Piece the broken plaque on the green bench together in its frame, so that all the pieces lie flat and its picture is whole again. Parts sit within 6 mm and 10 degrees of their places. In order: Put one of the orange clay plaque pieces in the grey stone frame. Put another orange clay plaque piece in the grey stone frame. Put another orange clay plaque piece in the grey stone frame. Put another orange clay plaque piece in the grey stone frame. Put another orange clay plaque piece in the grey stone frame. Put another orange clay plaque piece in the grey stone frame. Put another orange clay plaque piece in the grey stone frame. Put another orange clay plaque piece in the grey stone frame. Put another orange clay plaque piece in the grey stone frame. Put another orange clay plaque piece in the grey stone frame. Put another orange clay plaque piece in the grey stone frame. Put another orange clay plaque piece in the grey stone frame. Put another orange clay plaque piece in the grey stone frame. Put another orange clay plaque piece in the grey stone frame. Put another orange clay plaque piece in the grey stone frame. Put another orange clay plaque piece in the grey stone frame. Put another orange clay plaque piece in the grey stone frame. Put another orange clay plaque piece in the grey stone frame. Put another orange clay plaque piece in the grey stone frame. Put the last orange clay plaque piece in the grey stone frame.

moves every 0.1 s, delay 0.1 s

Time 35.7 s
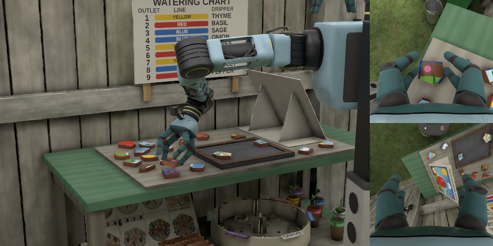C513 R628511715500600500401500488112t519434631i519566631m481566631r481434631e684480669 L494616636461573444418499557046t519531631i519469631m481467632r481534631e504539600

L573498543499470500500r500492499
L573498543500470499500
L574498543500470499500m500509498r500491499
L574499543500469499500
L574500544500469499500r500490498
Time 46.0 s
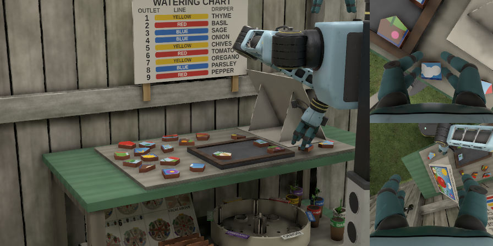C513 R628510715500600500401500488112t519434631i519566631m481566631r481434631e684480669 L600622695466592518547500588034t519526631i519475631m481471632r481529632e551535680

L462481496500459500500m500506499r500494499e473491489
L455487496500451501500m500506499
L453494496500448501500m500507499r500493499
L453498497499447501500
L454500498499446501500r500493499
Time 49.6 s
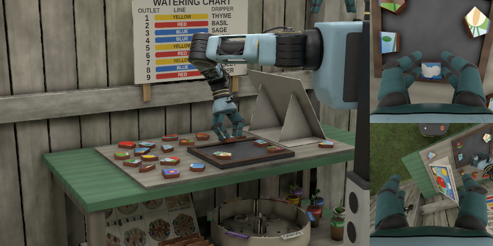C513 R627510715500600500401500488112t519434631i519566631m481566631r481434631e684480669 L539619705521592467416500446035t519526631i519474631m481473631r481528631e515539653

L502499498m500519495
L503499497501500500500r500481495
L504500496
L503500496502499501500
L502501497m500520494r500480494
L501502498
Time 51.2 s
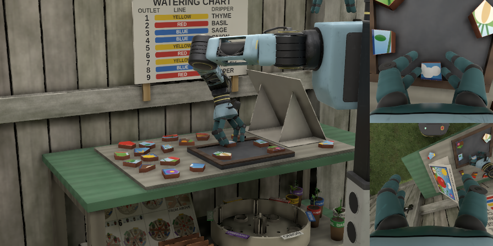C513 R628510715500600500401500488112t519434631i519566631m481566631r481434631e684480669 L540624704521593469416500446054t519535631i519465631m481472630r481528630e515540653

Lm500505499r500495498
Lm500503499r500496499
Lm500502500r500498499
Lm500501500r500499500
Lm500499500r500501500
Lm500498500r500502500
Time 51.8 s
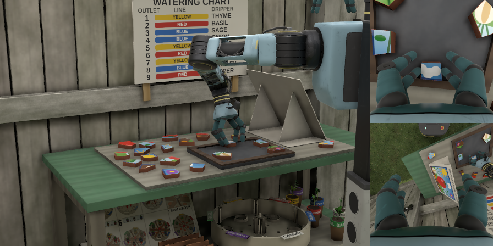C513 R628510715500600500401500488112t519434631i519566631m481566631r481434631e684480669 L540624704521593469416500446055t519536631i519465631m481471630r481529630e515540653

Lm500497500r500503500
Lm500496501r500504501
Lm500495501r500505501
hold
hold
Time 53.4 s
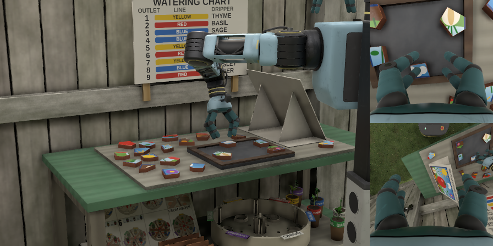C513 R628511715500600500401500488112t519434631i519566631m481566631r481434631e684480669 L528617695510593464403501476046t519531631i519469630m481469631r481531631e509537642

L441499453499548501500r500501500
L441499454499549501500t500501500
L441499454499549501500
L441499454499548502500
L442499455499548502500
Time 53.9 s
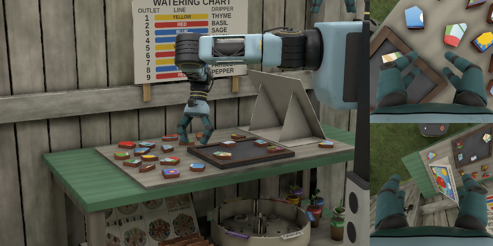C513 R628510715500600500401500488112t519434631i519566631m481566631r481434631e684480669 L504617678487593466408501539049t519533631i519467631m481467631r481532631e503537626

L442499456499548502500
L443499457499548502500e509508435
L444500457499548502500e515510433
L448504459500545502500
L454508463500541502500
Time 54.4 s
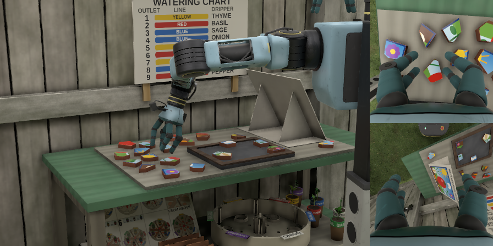C513 R628510715500600500401500488112t519434631i519566631m481566631r481434631e684480669 L475617658465593485462500592049t519533631i519467631m481467631r481532631e506541592

L464511472500531502500
L476511481500522502500
L487509489500512501500
L495506495
hold
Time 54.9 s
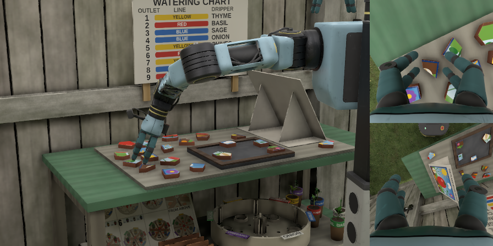C513 R628510715500600500401500488112t519434631i519566631m481566631r481434631e684480669 L463621650461592499498500600049t519533631i519467631m481467631r481532631e510540584

hold
L501500499
hold
hold
L500504499
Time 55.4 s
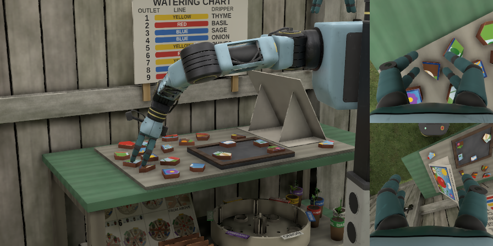C513 R628510715500600500401500488112t519434631i519566631m481566631r481434631e684480669 L462622649461592499499500600049t519533631i519467631m481467631r481532631e510540584

L500509499
L500512499
L501512500t500495500i500505500m500505500r500495500e498503505
L501508500
L502505499t500495500i500505500m500505500r500495500
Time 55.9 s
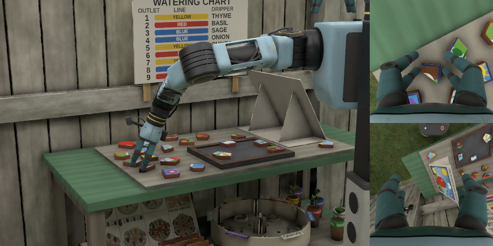C513 R627510715500600500401500488112t519434631i519566631m481566631r481434631e684480669 L462627649461592499499500600043t519529631i519470631m481470631r481529631e509541586

L502502499t500496500i500505500m500505500r500495500
Lt500499500i500503499m500502500r500497499
Lt500497499i500507498m500507499r500492498
Lt500493498i500512496m500513496r500486496
L501497499t500491498i500514496m500517496r500483496
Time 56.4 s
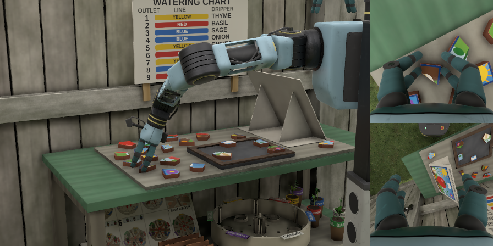C513 R628510715500600500401500488112t519434631i519566631m481566631r481434631e684480669 L462627649461592499499500600032t519525630i519477630m481472631r481527631e509541586

L501494499m500516496r500484496
L501489499t500504502i500492503m500503501r500498501
L502485499500499500500
L507481500500494500500m500504500r500497500
L515480501500487500500
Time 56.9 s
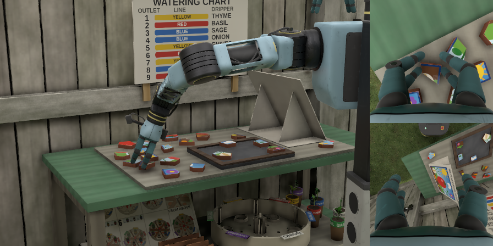C513 R627510715500600500401500488112t519434631i519566631m481566631r481434631e684480669 L462624649461592499498500600028t519523631i519479631m481472632r481528632e509541585

L529480503500474500500t500501500m500505499r500495499
L542481504500463500500m500506499r500494499e495503511
L551487506500456500500e491503521
L554493506499453500500m500507499r500493499e489503528
L555497506499452500500m500507498e488499532
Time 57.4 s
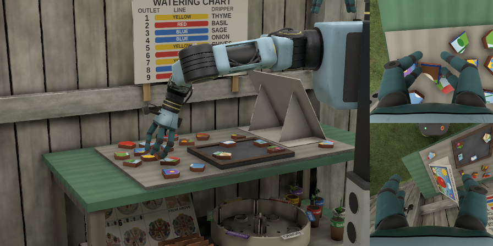C513 R628510715500600500401500488112t519434631i519566631m481566631r481434631e684480669 L480617651467592481448499586032t519525631i519476631m481473632r481527632e507541589

L556498506499451500500m500508498r500492498e489498532
L557499506499451500500
L558499507499451499500m500508498r500491498
L558499507499452499500m500509498
L558499508500452499500r500490498
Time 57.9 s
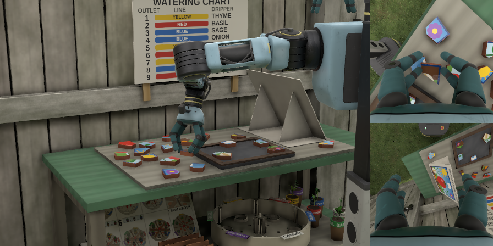C513 R628510715500600500401500488112t519434631i519566631m481566631r481434631e684480669 L504616653488592463405499530033t519525631i519476631m481473632r481527632e504540602

L558499509500452499500
L558499510500452499500m500510497r500490497
L554499509500454499500r500489497
L549500509500459499500m500511497
L537503507500468499500r500489497
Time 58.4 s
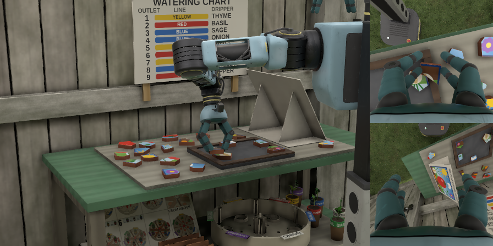C513 R628510715500600500401500488112t519434631i519566631m481566631r481434631e684480669 L528616657513592464407499464033t519525631i519476631m481473631r481527631e503539608

L526505504500478498500m500512497r500488497
L515506502
L507506501m500513497
L503504500500498500500r500487497
hold
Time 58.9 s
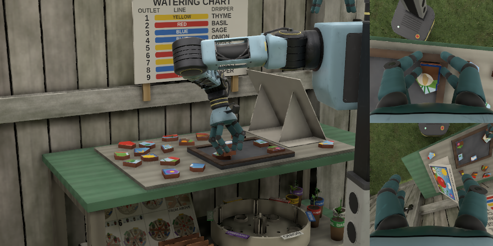C513 R627510715500600500401500488112t519434631i519566631m481566631r481434631e684480669 L535619659521592467416500446033t519525631i519476631m481473631r481527631e503539609

Lm500514497
Lr500486497
Lm500515497
Lr500485496
Lm500515496
hold
Lm500516496r500484496
L501499499501500500500
L501501499502499501500m500516495r500483495
L501503499503499502500m500517495
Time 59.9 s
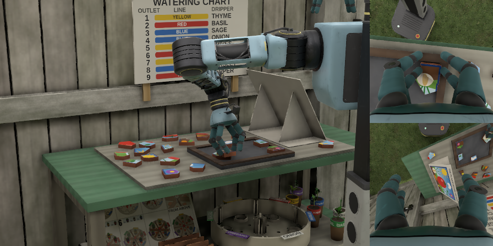C513 R628510715500600500401500488112t519434631i519566631m481566631r481434631e684480669 L535619659521592467416500446033t519525631i519476631m481474632r481527631e503539609

L501505498
L501506499r500482495
L501506499m500518495
L501506499
L501506499r500481495
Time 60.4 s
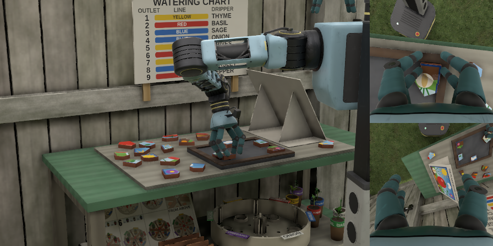C513 R628510715500600500401500488112t519434631i519566631m481566631r481434631e684480669 L535622659520593469416500445033t519525631i519476631m481474631r481527631e503539609

L501504499m500518494r500481494
L501503499m500519494
Lr500480494
hold
hold
Lm500520494r500479494
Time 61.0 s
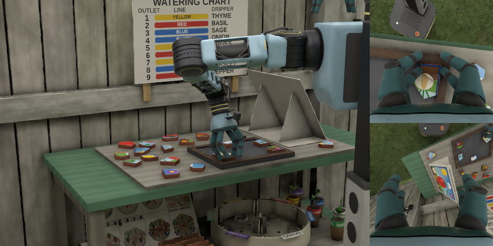C513 R628510715500600500401500488112t519434631i519566631m481566631r481434631e684480669 L535623659520593469416500445033t519525631i519476631m481474631r481526631e503539610

hold
L501500500m500520493r500479493
L501501500
Lm500521493r500478493
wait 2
L501499500500500500500r500477493
Lm500522493
hold
L501500499r500476492
hold
Lt500510500i500490500m500513495r500486495
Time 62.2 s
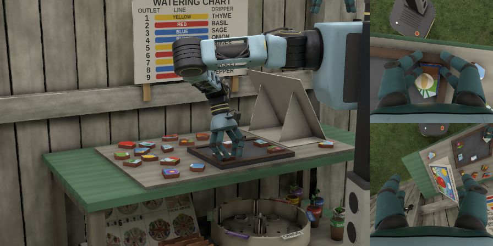C513 R627511715500600500401500488112t519434631i519566631m481566631r481434631e684480669 L535623659519593469416499445033t519525631i519476631m481474631r481526631e503539610

Lm500511495r500488495
Lm500510496r500489496
L501499499i500496500m500509497r500491497
Lm500507498r500492498
Lm500506498r500494498
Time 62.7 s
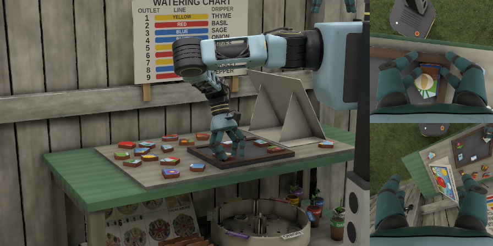C513 R627510715500600500401500488112t519434631i519566631m481566631r481434631e684480669 L535624659520593469416499445052t519534631i519466631m481473630r481526630e503539610

Lm500505499r500495499
Lm500504499r500497499
Lm500503499r500498499
Lm500501500r500500499
Lm500500501r500501500
L501500499m500499501r500502501
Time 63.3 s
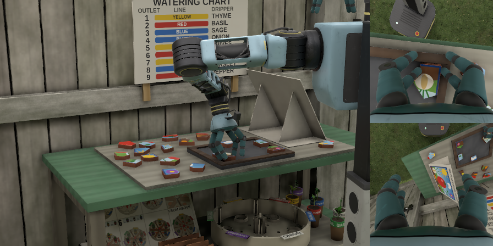C513 R628510715500600500401500488112t519434631i519566631m481566631r481434631e684480669 L535624659520593469416499445052t519534631i519466631m481472630r481528630e503539610

Lm500498500r500503501
Lm500496500r500504501
L501498499m500495500r500505501
L501494499r500505501
L501489499r500504500
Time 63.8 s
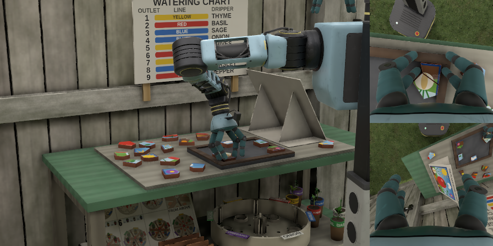C513 R628510715500600500401500488112t519434631i519566631m481566631r481434631e684480669 L535623659519593469416499445052t519534631i519466631m481468631r481532631e503539610

L501484499m500498501r500502500
L498483498500497500500t500504500i500495500m500495501r500505500
L492485494499493499500r500504500
L480489488498484498500
L464494480497473497500
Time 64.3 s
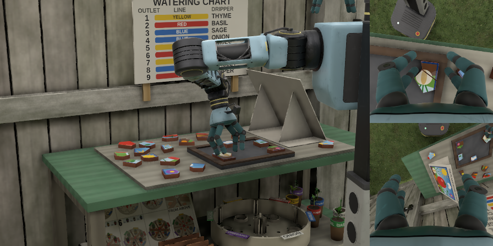C513 R628511715500600500401500488112t519434631i519566631m481566631r481434631e684480669 L533617658522593470419500441059t519538631i519462631m481463631r481538631e504539603

L452497474496463495500
L445499470495458494500e514506457
L443499469496457493500e514507464
L442499469497457493500e514507469
L443501470498458493500e511506478
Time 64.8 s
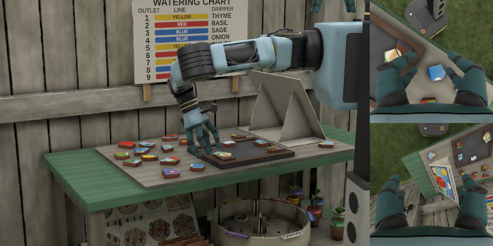C513 R627510715500600500401500488112t519434631i519566631m481566631r481434631e684480669 L512616647543589484463501407061t519538631i519461631m481462632r481538631e509542586

L447506471498461494500e507505487
L455510475499467495500e503505495
L467512482500476497500e501505499
L480511489500485499500
L491509494500493500500
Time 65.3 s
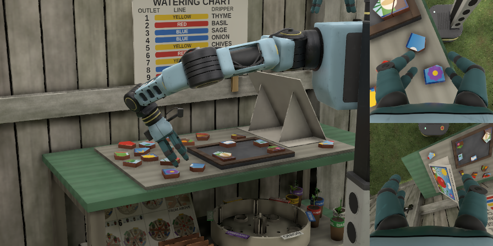C513 R627510715500600500401500488112t519434631i519566631m481566631r481434631e684480669 L492619638554584507513500401061t519538631i519461631m481462632r481538631e511544583

L497505498
hold
hold
hold
L501505499
L501510499
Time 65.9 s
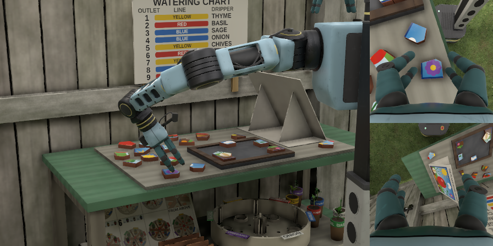C513 R628510715500600500401500488112t519434631i519566631m481566631r481434631e684480669 L490621637554584509517500401061t519538631i519461631m481462632r481538631e511544583

L501513499
L501512499t500495500i500505500m500505500r500495500
L501508499
L501504499t500495500i500505500r500495500
L501502499t500496500i500505500m500504500r500495500
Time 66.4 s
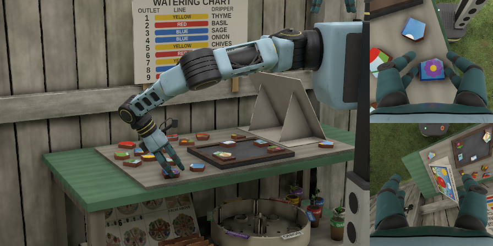C513 R627511715500600500401500488112t519434631i519566631m481566631r481434631e684480669 L490626637554584509516500401054t519535631i519464631m481465632r481536631e510544585

Li500504499m500505499
Lt500495499i500509498m500511498r500490498
L501499499t500491498i500514497m500517496r500484497
L501497499i500513497m500517496r500483496
L501494499t500503501i500495501m500503500r500497500
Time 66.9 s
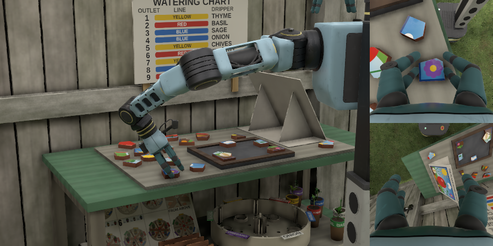C513 R628510715500600500401500488112t519434631i519566631m481566631r481434631e684480669 L490627637554584509517500401037t519527630i519474630m481467631r481533631e510544585

L502490500r500496500
L503485501500501500500
L508481507500504500500m500505500r500494500e501498498
L516479516500508500500t500501500e500499500
L531479533500516500500m500506499r500494499e494498512
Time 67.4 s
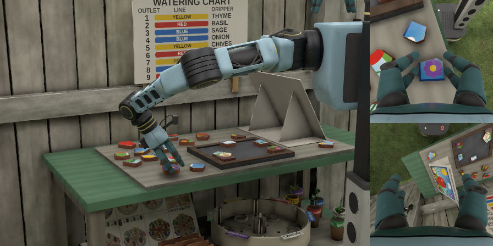C513 R628510715500600500401500488112t519434631i519566631m481566631r481434631e684480669 L491623638554584508515500401043t519530631i519470631m481466631r481534631e510543584

L544481548500523500500m500507499r500493499e488497526
L553487558500527500500m500508499
L556493561500529500500r500492499
L557497562500529499500m500509499
L557498562500529499500r500491499
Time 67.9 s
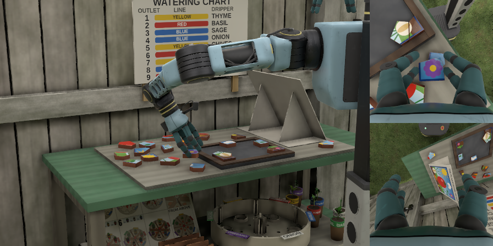C513 R628511715501600500401501488112t519434631i519566631m481566631r481434631e684480669 L508616657553584490483499401045t519531631i519470631m481466632r481533631e505541596

L557499562501529499500m500510498
L557499562501529500500r500490499
L557500562501529500500m500510498
L557499562501529500500m500511498r500489498
L557499563501529499500
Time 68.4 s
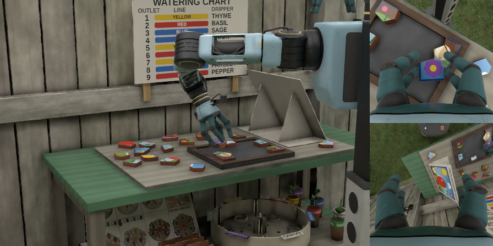C513 R627511715501600500401501488112t519434631i519566631m481566631r481434631e684480669 L532616683544584468443499418045t519531631i519470631m481467631r481533632e505536632

L556499562501529499500r500488498
L553500559501527500500m500512498r500488498
L548500553502524500500r500487498
L538503540502518500500m500513498
L527505526502512500500r500486498
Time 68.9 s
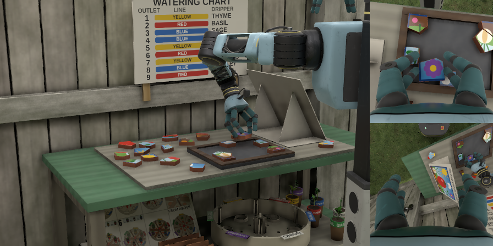C513 R628511715500600500401500488112t519434631i519566631m481566631r481434631e684480669 L556616711527583451413499451045t519531631i519470631m481467631r481533631e530540669

L514507513501507500500
L506506505m500514497r500486497
Lr500485497
Lm500515497
hold
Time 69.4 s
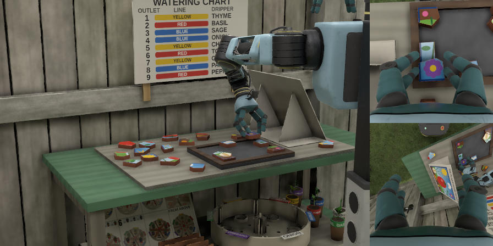C513 R628510715500600500401500488112t519434631i519566631m481566631r481434631e684480669 L561619715523583450409500459045t519531631i519470631m481467631r481533631e537543673

Lm500516497r500484497
hold
Lm500517497
Lr500483496
hold
Lm500518497r500482496
hold
Lm500519496r500482496
hold
L500498499m500520496r500481496
hold
Lm500521495r500481495
L501499498r500480495
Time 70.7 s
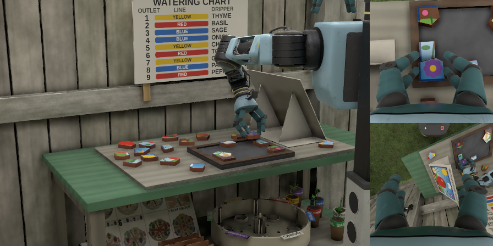C513 R628510715500600500401500488112t519434631i519566631m481566631r481434631e684480669 L561619716523584450409500459045t519531631i519470631m481467631r481532631e537542673

hold
Lm500522495
L501499499
L501501499r500479495
L501503499499499499500m500523494
L500505499
L500506499m500524494
L501506499r500478494
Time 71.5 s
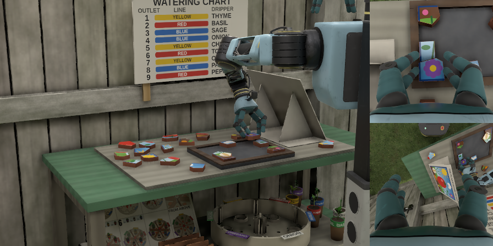C513 R628510715500600500401500488112t519434631i519566631m481566631r481434631e684480669 L561620716524583449409500458045t519531631i519470631m481467631r481532631e538544674

L501506499
L501505499m500525493
L501503499r500477494
L501502499
Lm500525493
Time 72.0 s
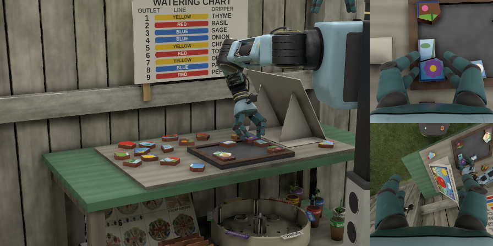C513 R628510715500600500401500488112t519434631i519566631m481566631r481434631e684480669 L561623716524583449409500458045t519531631i519470631m481468631r481532631e539545674

Lm500526493r500476494
hold
hold
Lt500510500i500490500m500517496r500485496
Lm500515496r500487497
Lm500514497r500488497
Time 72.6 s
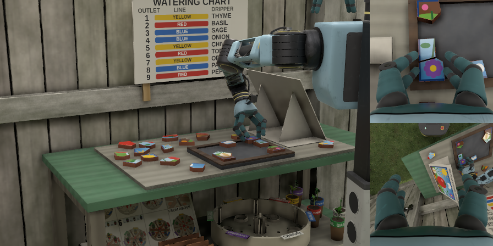C513 R628510715500600500401500488112t519434631i519566631m481566631r481434631e684480669 L561623716524583449409501458054t519536631i519465631m481468631r481533631e539546674

Li500496500m500512497r500489498
Lm500510498r500490498
Lm500508498r500491498
Lm500507498r500493498
Lm500506499r500494499
Lm500504499r500495499
Lm500503500r500496500
Lm500501500r500498500
Lm500501500r500499500
Lm500499500r500500501
Lm500498500r500501500
Lm500497500r500502500
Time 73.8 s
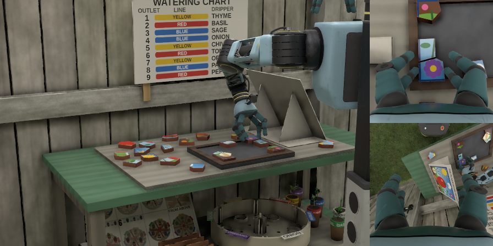C513 R628510715500600500401500488112t519434631i519566631m481566631r481434631e684480669 L561623716524583449409500458064t519540631i519460631m481465631r481535631e539546674

Lm500496500r500504500
Lm500495500r500505500
hold
hold
hold
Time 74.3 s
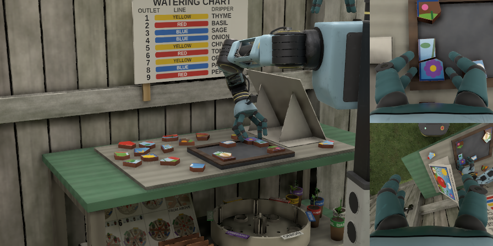C513 R628510715500600500401500488112t519434631i519566631m481566631r481434631e684480669 L561623716524583449409500458064t519540631i519460631m481460631r481540631e539546674

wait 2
L501498499
L501494499
L501489499
L501484498
L498481499500502500500t500498500i500502500m500503500r500497500
L492479500501508500500t500494500i500508500m500509500r500492500
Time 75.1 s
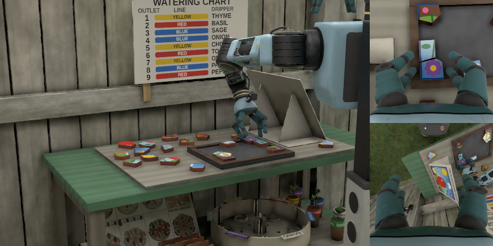C513 R628510715500600500401500488112t519434631i519566631m481566631r481434631e684480669 L561620716524583450409500458064t519540631i519460631m481460631r481540631e538544674

L481481504503519501500t500499500i500502500m500503500r500498500
L467485507506534502500t500494500i500509500m500509500r500491500
L457490510508545502500t500499500i500500501m500499500r500501500
L450494512509550501500i500499500r500501500
L449497512509551500500
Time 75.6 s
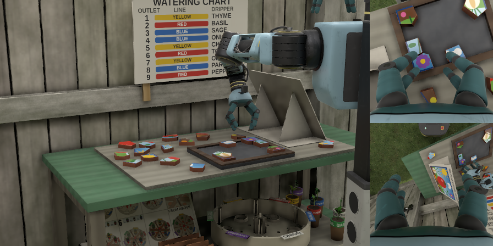C513 R628510715500600500401500488112t519434631i519566631m481566631r481434631e684480669 L548613719502587451400501498053t519535631i519466631m481467631r481534631e538538674

L451499512508548499500t500501500
L458500510507541499500
L470500508505530499500
L482500505504519500500
L491499502502510500500
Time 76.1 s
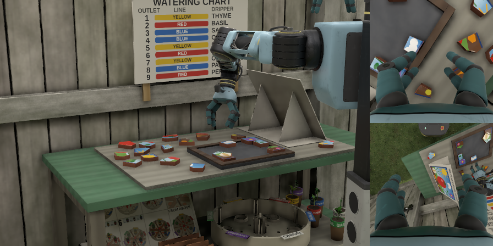C513 R627510715500600500401500488112t519434631i519566631m481566631r481434631e684480669 L530613724480591465415501553056t519536631i519464631m481464631r481536631e533536672

hold
hold
hold
hold
B498506500
